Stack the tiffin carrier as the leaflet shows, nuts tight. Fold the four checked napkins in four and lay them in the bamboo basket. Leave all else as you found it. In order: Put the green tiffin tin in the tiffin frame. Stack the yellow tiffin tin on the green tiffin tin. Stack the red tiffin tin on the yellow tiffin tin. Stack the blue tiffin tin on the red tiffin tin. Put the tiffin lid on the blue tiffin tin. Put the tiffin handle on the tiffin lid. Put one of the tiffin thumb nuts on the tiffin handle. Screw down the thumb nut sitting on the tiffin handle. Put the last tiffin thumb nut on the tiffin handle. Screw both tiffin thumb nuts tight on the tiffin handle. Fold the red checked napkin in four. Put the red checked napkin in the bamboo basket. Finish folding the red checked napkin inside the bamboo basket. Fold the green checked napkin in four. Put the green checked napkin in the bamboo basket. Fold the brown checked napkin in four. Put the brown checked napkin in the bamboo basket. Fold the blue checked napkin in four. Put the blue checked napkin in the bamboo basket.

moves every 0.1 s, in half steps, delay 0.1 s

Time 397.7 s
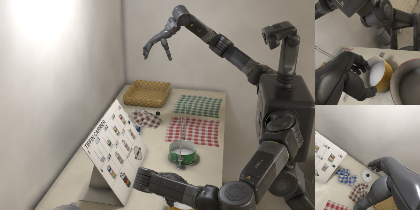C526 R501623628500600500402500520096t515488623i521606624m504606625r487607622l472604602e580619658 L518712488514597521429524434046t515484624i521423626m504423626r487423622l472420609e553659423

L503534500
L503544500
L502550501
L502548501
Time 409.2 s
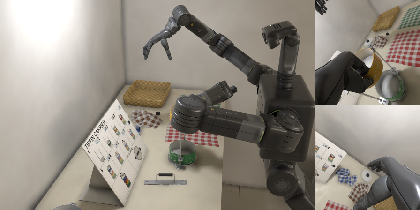C526 R501624628500600500402500520096t515488623i521606624m504606625r487607622l472604602e580618658 L543676578486598514560520422000t515462624i521448626m505451624r487452622l473446609e524624484

hold
hold
hold
L503508497
L503520497
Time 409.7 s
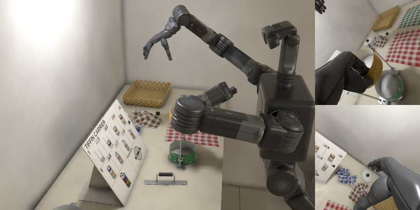C526 R501624628500600500402500520096t515488623i521606624m504606625r487607622l472604602e580618658 L543677578486598514560520422000t515462624i520448626m505451624r487452622l472446609e523625485

L503534497
L501540498e495526506
L501546498e495526506
L503548497
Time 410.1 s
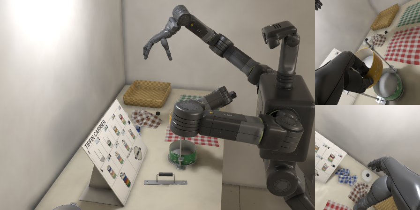C526 R501624628500600500402500520096t515488623i521606624m504606625r487607622l472604602e580619658 L543684579486598514560520422000t515462624i520448626m505451624r487452622l472446609e523630486

L503546497
L503546497
L500546497
L500546497
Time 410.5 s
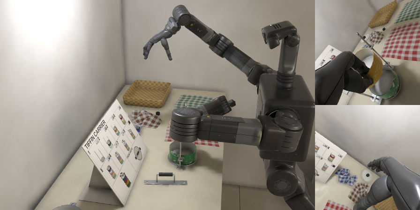C526 R501624628500600500402500520096t515488623i521606624m504606625r487607622l472604602e580618658 L543694578486598514560520422000t515462624i520448626m505451624r487452622l472446609e522637487

L501546498e497534503
L503546497e501530508
L501546498
L501546498
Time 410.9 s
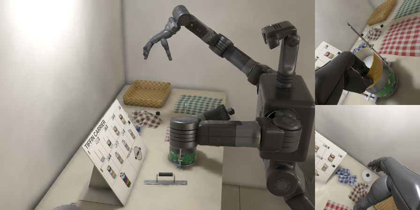C526 R501624628500600500402500520096t515488623i521606624m504606625r487607622l472604602e580618658 L543704578486598514560520422000t515462624i520448626m505451624r487452622l472446609e522644488

L503536497
L503524497
L501510498
L501502498
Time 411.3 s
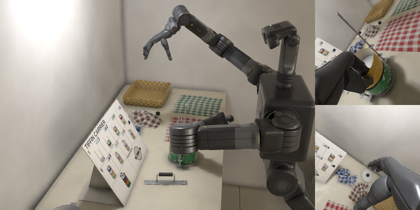C526 R501624628500600500402500520096t515488623i521606624m504606625r487607622l472604602e580618658 L543711578486598514560520422000t515462624i520448626m505451624r487452622l472446609e522649488

hold
hold
L501504498
L501510498
